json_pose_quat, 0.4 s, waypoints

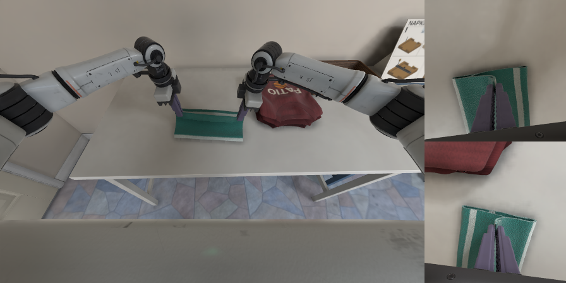R 565 -118 872, 14 9 -99, -99 5 -14, 5. L 588 142 874, 13 -10 -99, 99 -5 13, 5. Base. Head 0 56. Camera 141 0 1311, 56 0 -83, 0 -100 0
{"right": {"position": [0.565, -0.118, 0.872], "rotation": [0.082, -0.690, 0.719, -0.016], "gripper": 0.005}, "left": {"position": [0.588, 0.142, 0.874], "rotation": [0.082, 0.725, 0.684, 0.011], "gripper": 0.005}, "base": [0.000, 0.000, 0.000], "head": [0.001, 0.975]}

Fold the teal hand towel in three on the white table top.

{"right": {"position": [0.584, -0.119, 0.853], "rotation": [0.093, -0.690, 0.718, -0.025], "gripper": 0.000}, "left": {"position": [0.609, 0.142, 0.854], "rotation": [0.095, 0.724, 0.683, 0.018], "gripper": 0.000}}
